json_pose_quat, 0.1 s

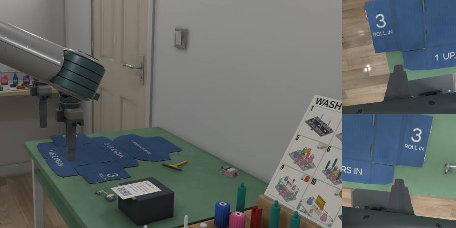R 458 -197 834, 0 0 -100, -7 -100 0, 0. L 485 216 835, 0 0 -100, -7 -100 0, 0. Base. Camera 36 -1428 1298, 53 82 -24, 84 -53 4
{"right": {"position": [0.458, -0.197, 0.834], "rotation": [0.001, 0.999, -0.033, -0.002], "gripper": 0.000}, "left": {"position": [0.485, 0.216, 0.835], "rotation": [0.001, -0.999, 0.034, 0.002], "gripper": 0.000}, "base": [0.000, 0.000, 0.000]}

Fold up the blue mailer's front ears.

{"right": {"position": [0.459, -0.197, 0.787], "rotation": [0.000, 0.999, -0.033, -0.002]}, "left": {"position": [0.488, 0.217, 0.787], "rotation": [0.001, -0.999, 0.034, -0.002]}}
